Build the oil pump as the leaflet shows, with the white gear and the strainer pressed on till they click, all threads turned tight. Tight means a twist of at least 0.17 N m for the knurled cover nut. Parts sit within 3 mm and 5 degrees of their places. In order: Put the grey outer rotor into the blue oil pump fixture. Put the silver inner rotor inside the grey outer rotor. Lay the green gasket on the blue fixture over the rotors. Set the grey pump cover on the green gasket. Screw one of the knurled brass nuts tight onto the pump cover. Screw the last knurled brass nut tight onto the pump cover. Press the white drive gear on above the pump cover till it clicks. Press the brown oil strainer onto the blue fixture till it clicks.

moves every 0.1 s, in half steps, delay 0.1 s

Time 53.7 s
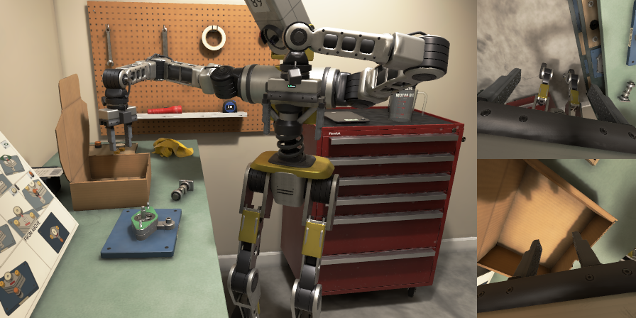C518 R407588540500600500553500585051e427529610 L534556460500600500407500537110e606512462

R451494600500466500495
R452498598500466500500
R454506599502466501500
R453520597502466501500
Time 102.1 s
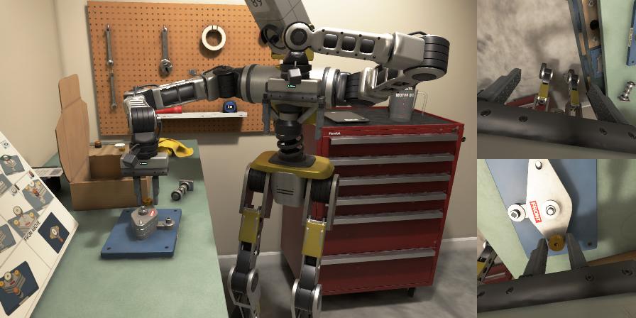C518 R445605469500600500400500491030e426551539 L534556460500600500407500537110e606512462

hold
hold
hold
R500500500500506500500
R500500500500542500500
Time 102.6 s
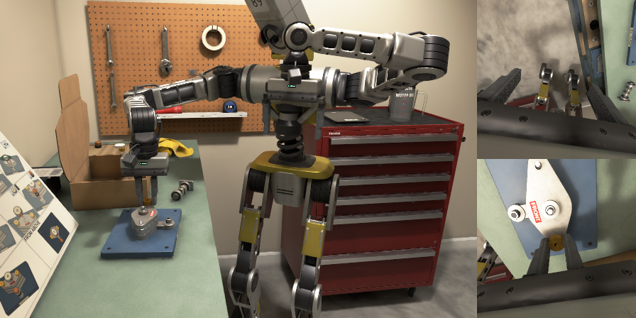C518 R445605469500600500400500491023e426551539 L534556460500600500407500537110e606512462

R500500500500582500500
R500500500500602500500
R500500500500604500500
R500500500500604500500
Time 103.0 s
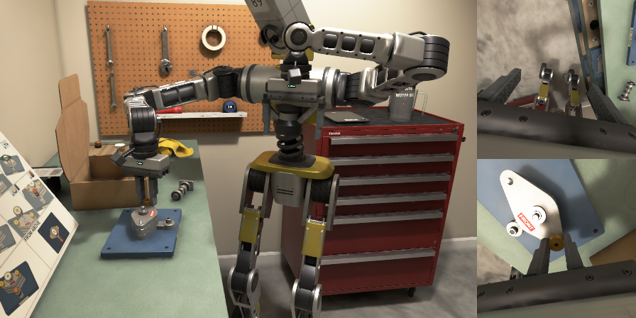C518 R445605469500600500408500539023e426552539 L534556460500600500407500537110e606512462

R500500500500604500500
R500500500500606500500
R500500500500606500500
R500500500500606500500
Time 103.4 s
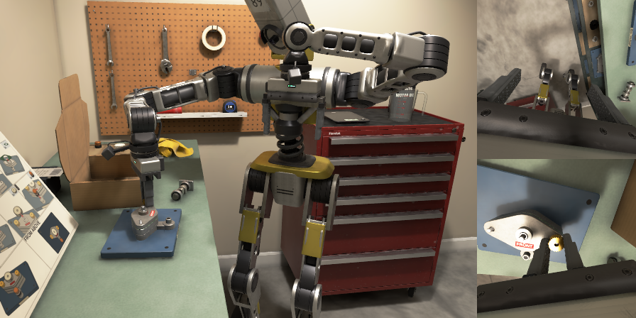C518 R445605469500600500461500592023e426553539 L534556460500600500407500537110e606512462

R500500500500604500500
R500500500500604500500
R500500500500606500500
R500500500500606500500
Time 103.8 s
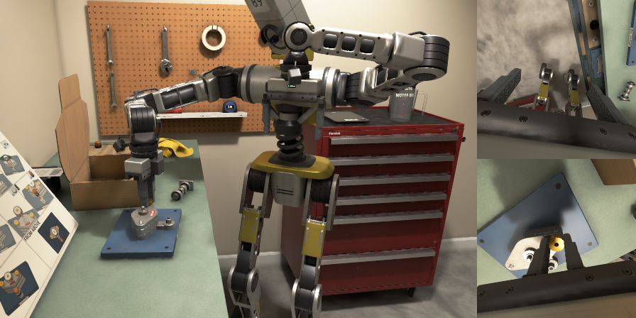C518 R445605470500600500536500593023e427555539 L534556460500600500407500537110e606512462

R500500500500604500500
R500500500500604500500
R500500500500606500500
R500500500500606500500
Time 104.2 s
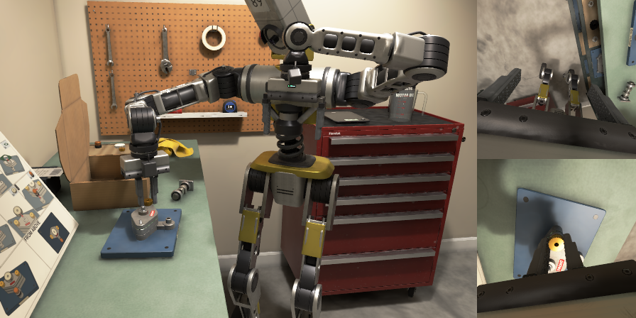C518 R445605470500600500591500542023e427556539 L534556460500600500407500537110e606512462

R500500500500606500500
R500500500500606500500
R500500500500600500500
R498500499500566500500
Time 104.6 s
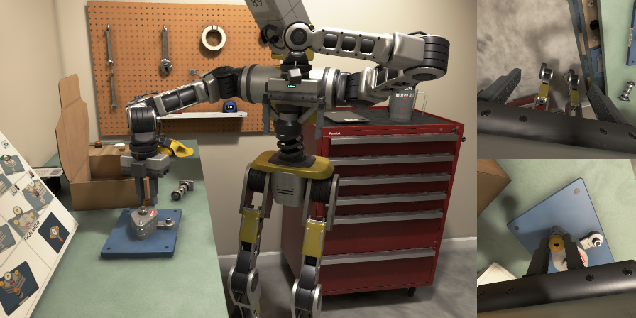C518 R445605470500600500595500468023e427558539 L534556460500600500407500537110e606512462

hold
hold
hold
R500500500500502500510
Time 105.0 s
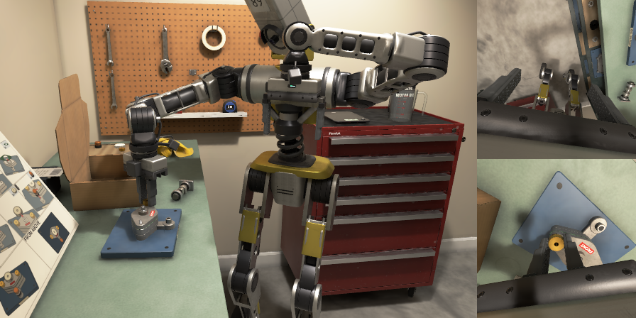C518 R445605469500600500582500443023e428559539 L534556460500600500407500537110e606512462

R500500500500502500509
hold
hold
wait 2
R500478500
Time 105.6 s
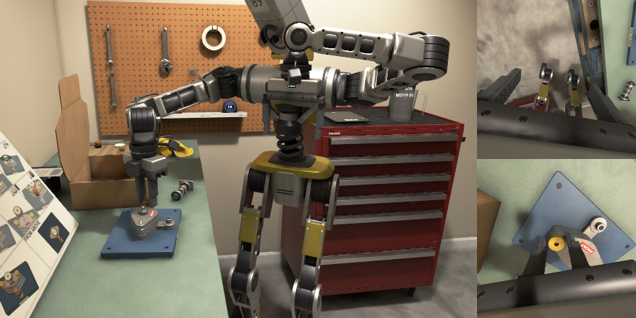C518 R445605469500600500581500442032e428559539 L534556460500600500407500537110e606512462

R498454506500498500503
R485440526500492500500
R471444553502484501504
R458458576500476500500
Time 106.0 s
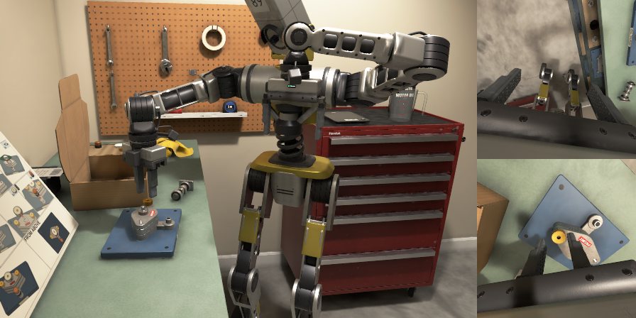C518 R444597472500600500583500444035e426556540 L534556460500600500407500537110e606512462

R452474588500470500503
R447484595501468498500
R449486596501470498503
R449488596500470500500
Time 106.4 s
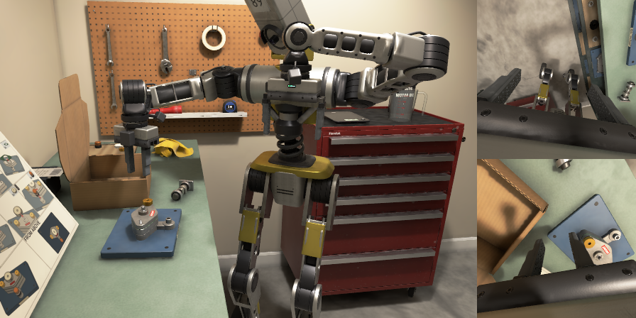C518 R435590490500600500592500462040e419551558 L534556460500600500407500537110e606512462

R451488597502472501500
R452488598502474501500
R455492598501472498500
R455494598501470498500
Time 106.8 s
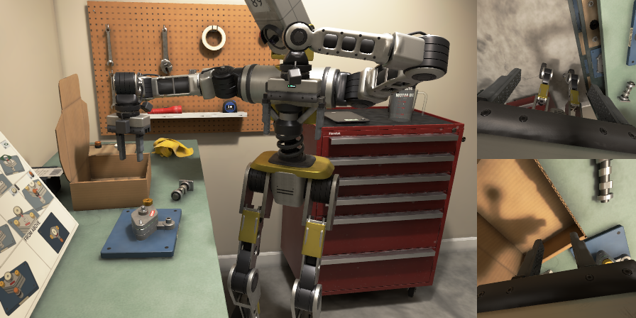C518 R424587510499600500598500482043e418544581 L534556460500600500407500537110e606512462

R457494599500466500503
R457496602500466500500
R457496602500466500500e546452589
R458498600502466501500
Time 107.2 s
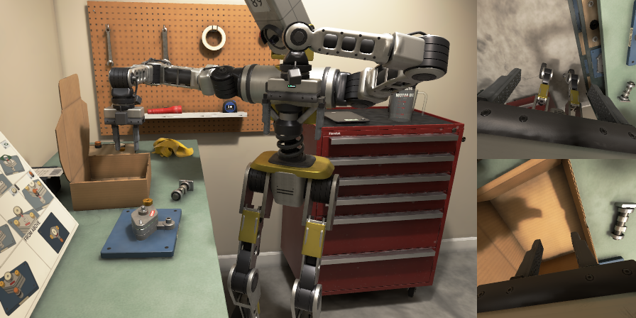C518 R415586532500600499600500505046e424532604 L534556460500600500407500537110e606512462

R460498601500468500500
R462498602501468498500
R459498603500468500500
R460500601502468501500
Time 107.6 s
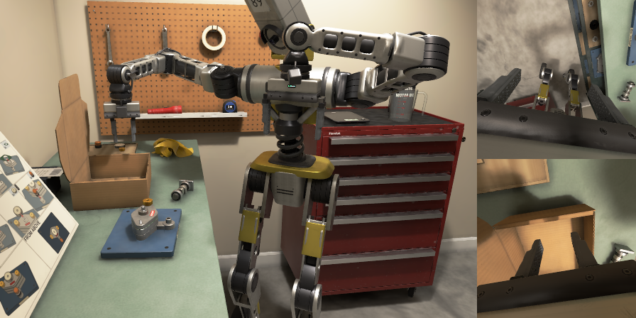C518 R407586554500600500596500529046e436524620 L534556460500600500407500537110e606512462

R462500602502468501500e548490543
R462500602500468500500e545498538
R462500602500468500500e539500531
R460500601502468501500e534500525
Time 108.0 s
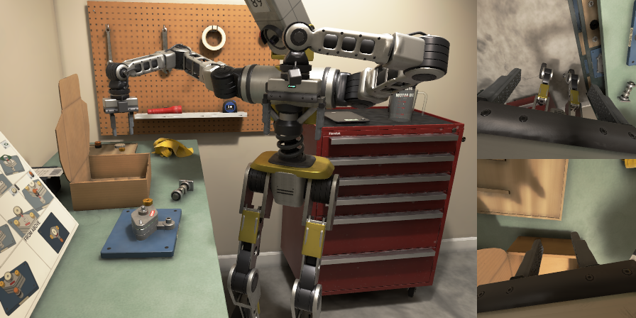C518 R399586576500600500587500550046e446521629 L534556460500600500407500537110e606512462

R460502601502468501500e525506520
R462506602500466500500
R463514601500466500500
R462524598502470501500
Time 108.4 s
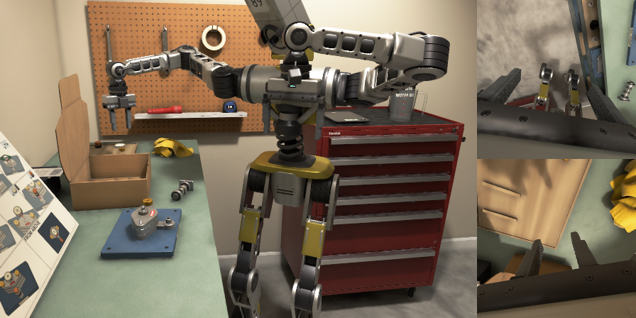C518 R391586597500600499573500569046e453522634 L534556460500600500407500537110e606512462

R462534595502472501500
R465546590500472500500
R469554581500474500500
R478558557502480501500
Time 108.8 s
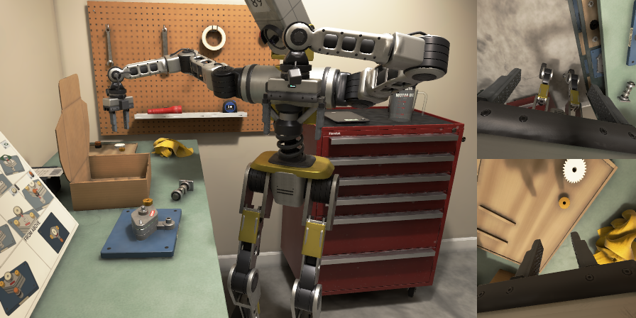C518 R383593618500600499556501583046e452526635 L534556460500600500407500537110e606512462

R485558536502488501500e486532495
R493554514e491528496
R498544503e491518496
R500524500e498508499
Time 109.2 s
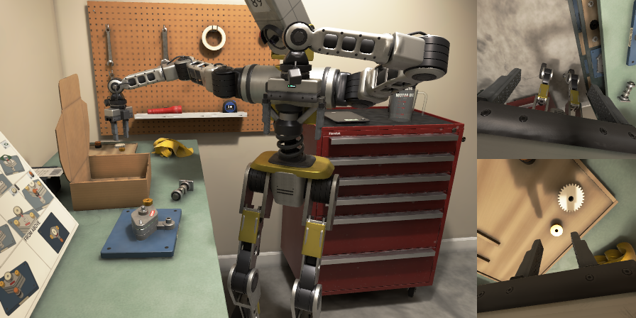C518 R380606627500600499548500588046e449533634 L534556460500600500407500537110e606512462

R500508500
hold
hold
hold
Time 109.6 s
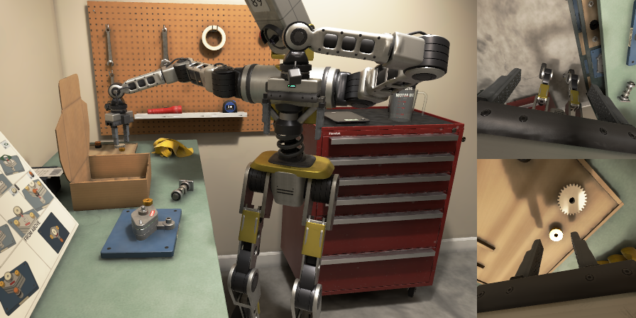C518 R380609627500600500548500588046e449534633 L534556460500600500407500537110e606512462

hold
R500504500500492500493
R500512500500486500490
R500524500500488500500
R500530500500492500500
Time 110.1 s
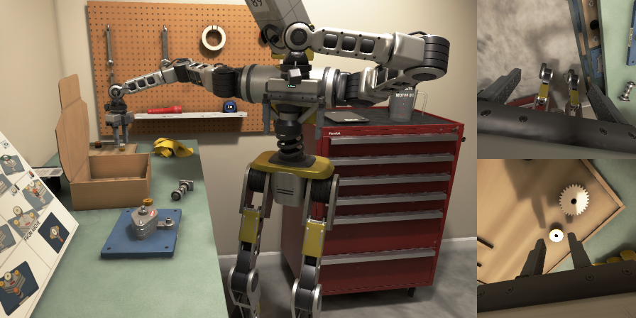C518 R380610627500600500544500590036e449534633 L534556460500600500407500537110e606512462

R500530500
R500524500
R500514500
hold
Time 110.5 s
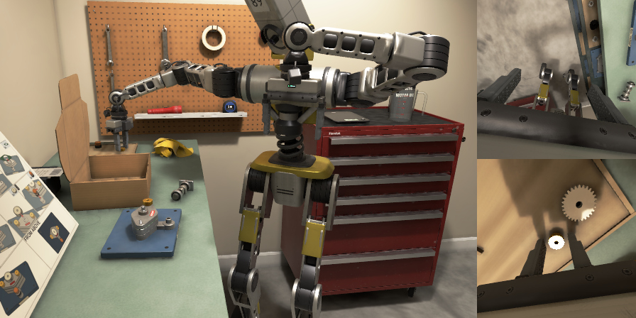C518 R380616627500600500540500592036e448536633 L534556460500600500407500537110e606512462

hold
hold
R500500500500500500482
hold
hold
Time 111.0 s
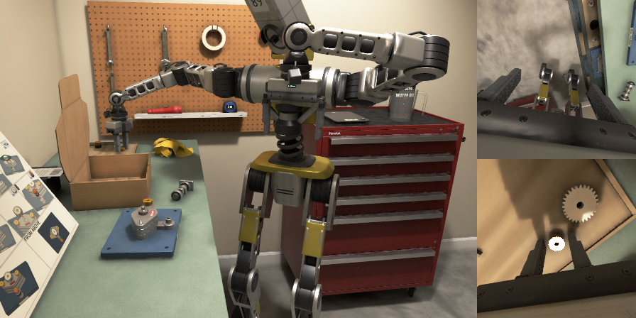C518 R380617627500600500540500592036e447537632 L534556460500600500407500537110e606512462

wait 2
R502500501500500500493
R502500501500500500504
R500500500
hold
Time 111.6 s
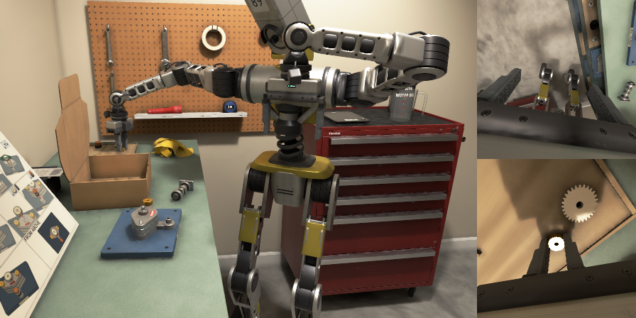C518 R380617627500600500540500592023e448537632 L534556460500600500407500537110e606512462

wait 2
R500476500
R502448497500498500500
R507422483500496500500e519470511
R514410466500492500500e519466511
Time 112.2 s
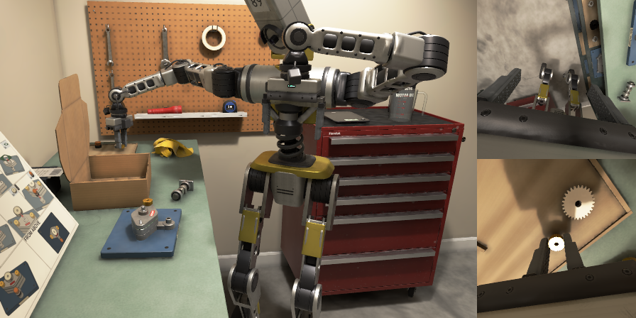C518 R380611627500600500540500592023e448534633 L534556460500600500407500537110e606512462

R520412446501488498500e517464507
R529420430501484498500e514468505
R532432418500482500500
R535442410498480499500
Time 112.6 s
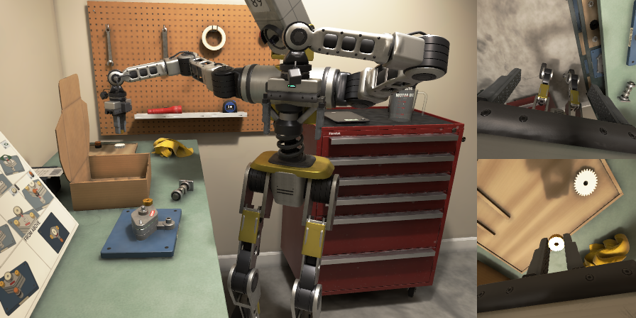C518 R384593616500600501532499595023e453527635 L534556460500600500407500537110e606512462

R537460404498478499500
R538478398498474499500
R541494394500474500500
R539504393500476500500
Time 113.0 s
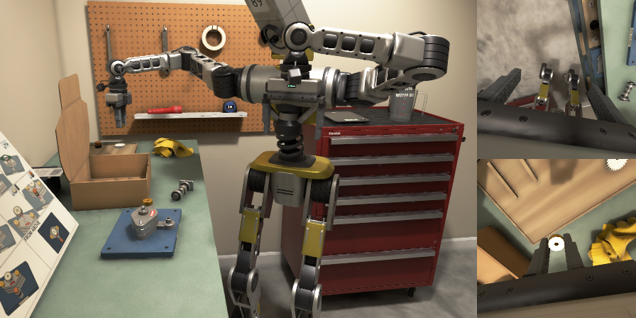C518 R391584596500600500516500599023e452523634 L534556460500600500407500537110e606512462

R539508393498476499500e462510474
R541508394498474499500e459518472
R541508394498474499500
R541508394500476500500
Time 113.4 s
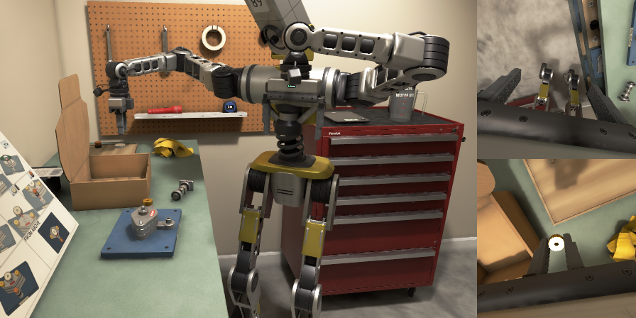C518 R400585573500600500497500600023e445524629 L534556460500600500407500537110e606512462

R541508394500476500500
R539508393500476500500
R538508395498476499500
R541508394498476499500
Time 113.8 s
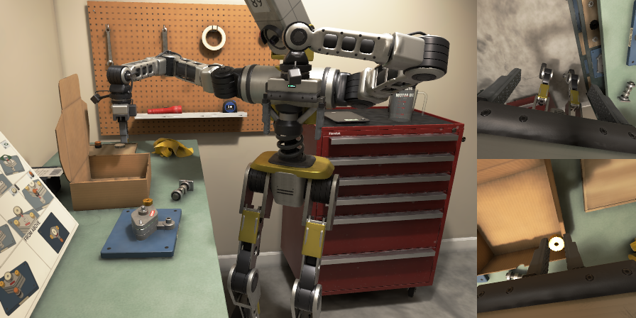C518 R408587550500600501479499598023e433528617 L534556460500600500407500537110e606512462

R541506394500474500500
R541506394500474500500
R539508393499476502500
R541508394497476501500
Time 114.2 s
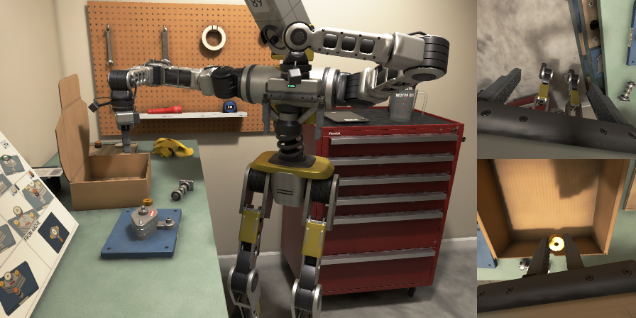C518 R416588528500600501462499592023e422536599 L534556460500600500407500537110e606512462

R541506394498476499500
R539508396500476500500e490532387
R541508394500476500500e499524388
R541506394499474502500
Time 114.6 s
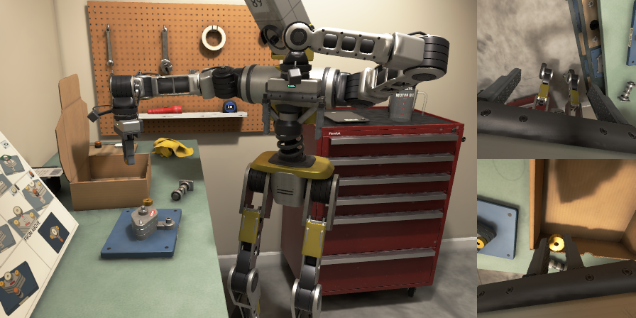C518 R425590505500600501446500584023e417545576 L534556460500600500407500537110e606512462

R541508394499474502500
R541508394498476499500
R541506394498476499500
R541508394500474500500
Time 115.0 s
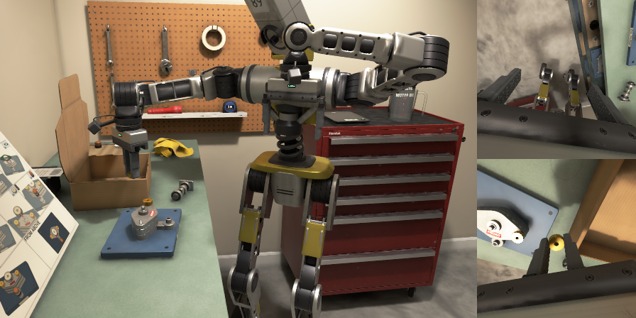C518 R433592482500600500431500573023e420549552 L534556460500600500407500537110e606512462

R541508394499474502500
R538508395497476501500
R536508398497476501500
R534510407500478500500
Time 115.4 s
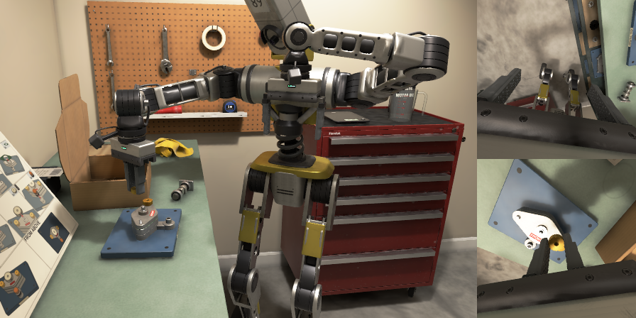C518 R441593460500600501419500559023e431549530 L534556460500600500407500537110e606512462

R526524433499484502500
R513536463497492501500
R503536485
R499524494
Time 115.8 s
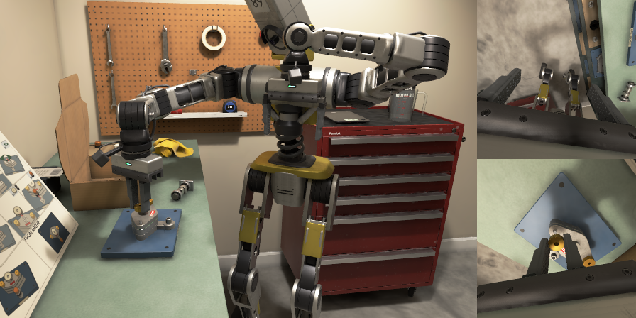C518 R447598445500600501413499549023e442549517 L534556460500600500407500537110e606512462

R498512499
hold
R499500502
hold
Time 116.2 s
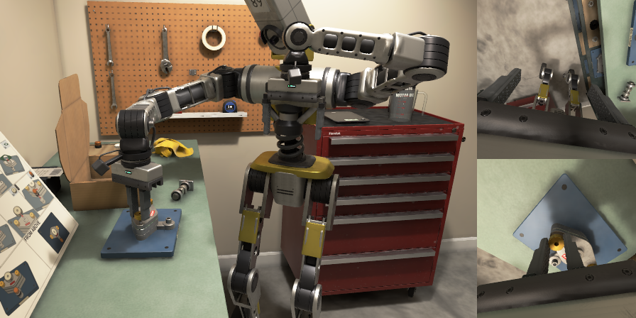C518 R447601444500600500413500549023e443550516 L534556460500600500407500537110e606512462

hold
hold
R500504500
R500508500
R500508500
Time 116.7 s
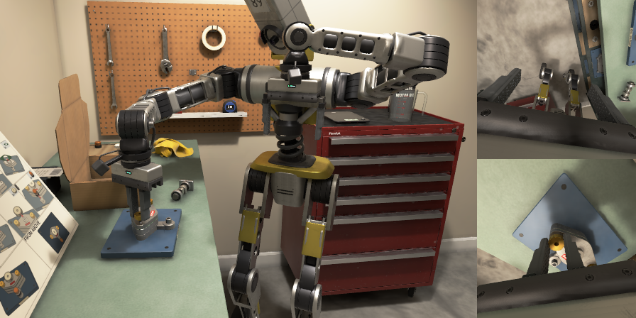C518 R447602445500600500413500549023e443550517 L534556460500600500407500537110e606512462

R500506500
R500506500
R500506500500506500500
R500502500500542500500
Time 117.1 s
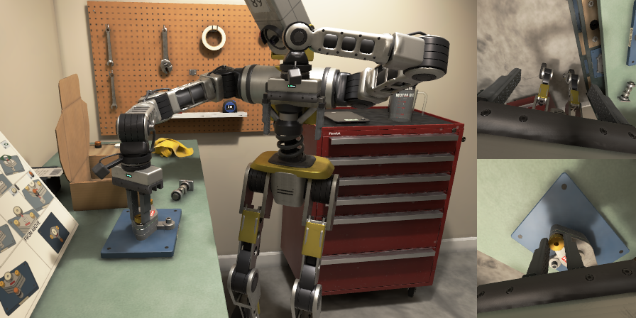C518 R447603445500600500413500549023e443551517 L534556460500600500407500537110e606512462

R500502500500582500500
R500502500500602500500
R500502500500606500500
R500502500500606500500
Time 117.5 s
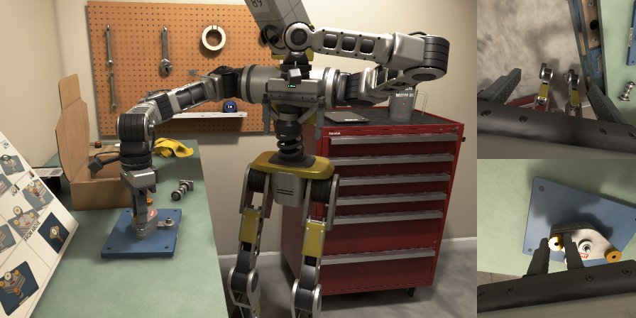C518 R447603445500600500454500589023e443552517 L534556460500600500407500537110e606512462

R500502500500606500500
R500502500500608500500
R500502500500608500500
R500502500500606500500
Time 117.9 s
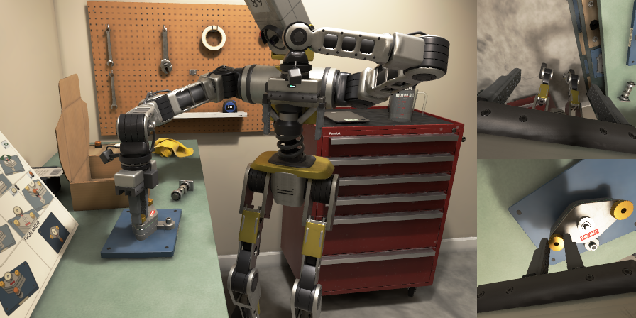C518 R447603445500600500531500595023e444553517 L534556460500600500407500537110e606512462

R500502500500606500500
R500502500500606500500
R500502500500606500500e506514499
R500502500500606500500
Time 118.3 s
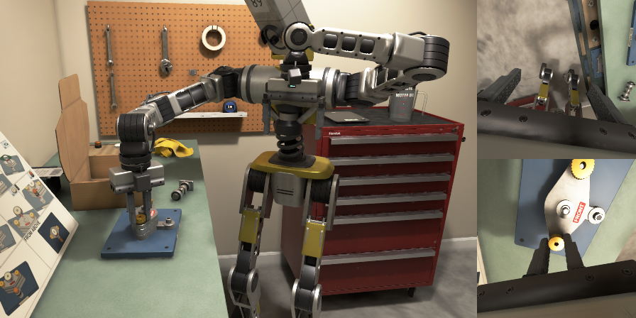C518 R447604445500600500589500546023e444554517 L534556460500600500407500537110e606512462

R500502500500606500500
R500502500500606500500
R500502500500606500500
R500502500500608500500
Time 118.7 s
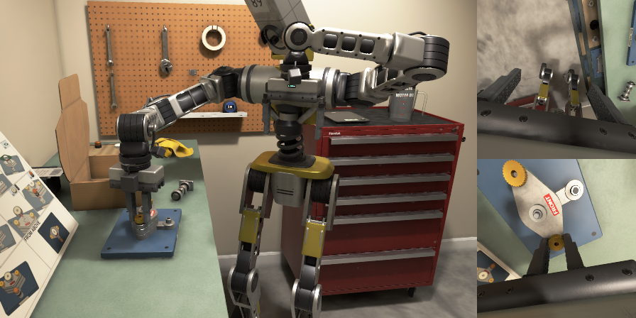C518 R447604445500600500596500471023e445556516 L534556460500600500407500537110e606512462

R500502500500608500500
R500502500500606500500
R500502500500606500500
R500502500500606500500
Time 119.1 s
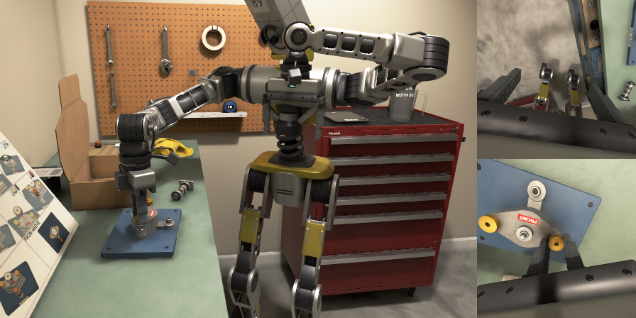C518 R447604445500600500547500412023e446557516 L534556460500600500407500537110e606512462

R500502500500606500500e508514498
R500502500500606500500
R500502500500606500500
R500502500500606500500
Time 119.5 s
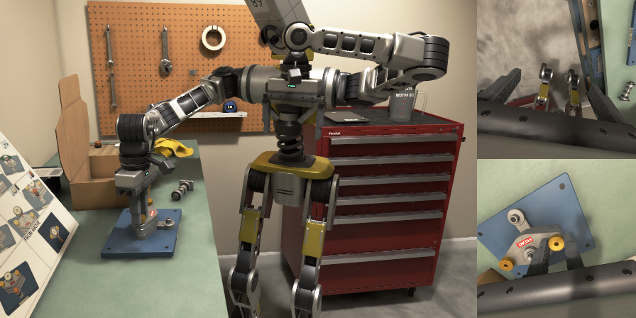C518 R447604445500600500472500404023e447559516 L534556460500600500407500537110e606512462

R500502500500606500500
R500502500500606500500
R500502500500600500500
R500502500500564500500
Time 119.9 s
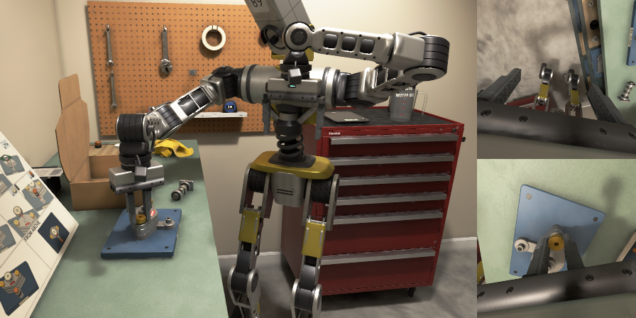C518 R447604445500600500413500451023e448561516 L534556460500600500407500537110e606512462

R500502500500524500500
hold
hold
R500502500500500500510
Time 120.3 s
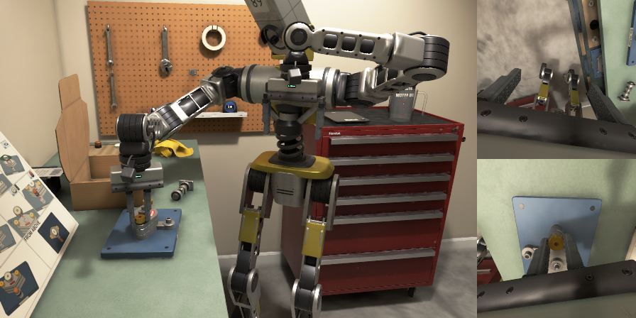C518 R447604445500600500405500468023e449562516 L534556460500600500407500537110e606512462

R500502500500500500507
R500502500500492500500
R500500500500452500500
R498498499500410500500
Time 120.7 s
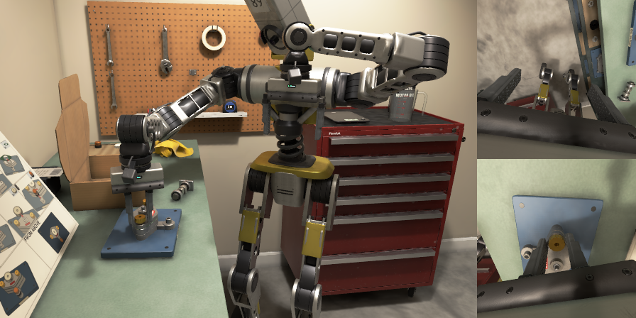C518 R447604445500600500407500463030e449562516 L534556460500600500407500537110e606512462

R498498499500390500500
R500500500500388500500e497496501
R501500498500386500500
R503500499500386500500
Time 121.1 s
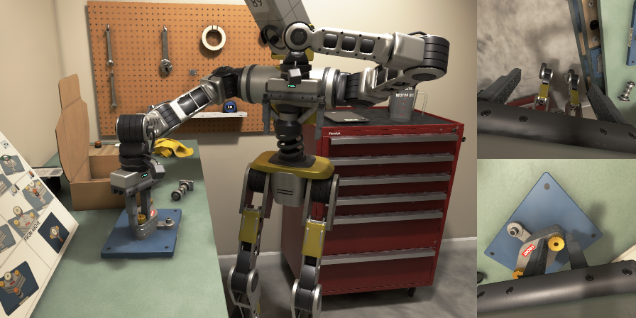C518 R447604445500600500461500408030e448560516 L534556460500600500407500537110e606512462

R500498500500386500500
R499500502500386500500
R498500499500386500500
R500500500500386500500
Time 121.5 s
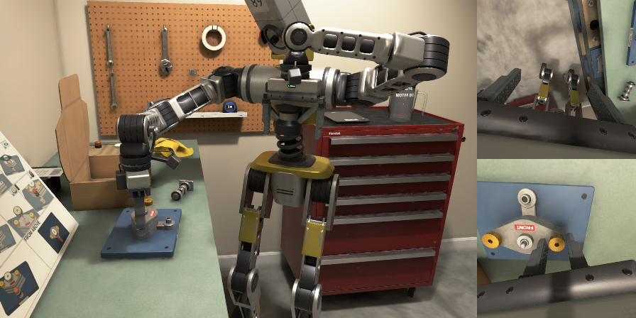C518 R447604445500600500542500409030e446558516 L534556460500600500407500537110e606512462

R500500500500386500500
R500500500500386500500
R500498500501386498500
R500500500501386498500
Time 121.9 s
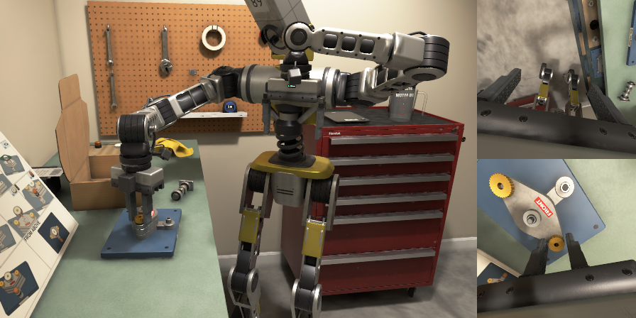C518 R447604445500600500596500470030e445556516 L534556460500600500407500537110e606512462

R500500500500386500500
R500500500500386500500
R500500500500386500500
R500500500500386500500e499500502
